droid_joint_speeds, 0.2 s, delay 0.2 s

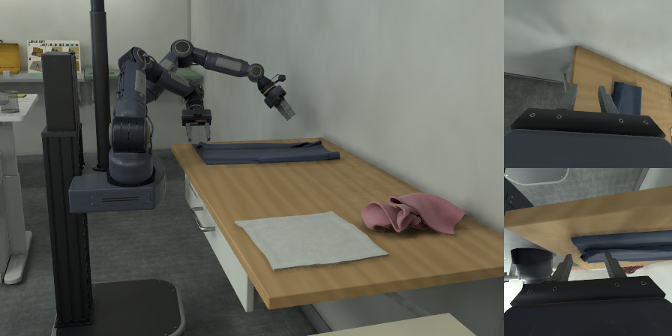R joints -86 75 -46 75 0 99 -48, 314 78 908, 1 -77 -64, 100 2 0, 60. L joints 18 42 30 70 -21 37 19, 700 187 967, 58 -37 -72, 7 -86 50, 40. Torso joints 436. Base. Camera 80 -1833 1354, 22 93 -28, 98 -22 3

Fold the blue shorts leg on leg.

[0.02, -0.16, 0.02, -0.01, 0.12, -0.08, 0.05, 0.46, 0.00, 0.00, 0.00, 0.00, 0.00, 0.00, 0.00, 0.64, 0.000, 0.000, 0.000, 0.00]
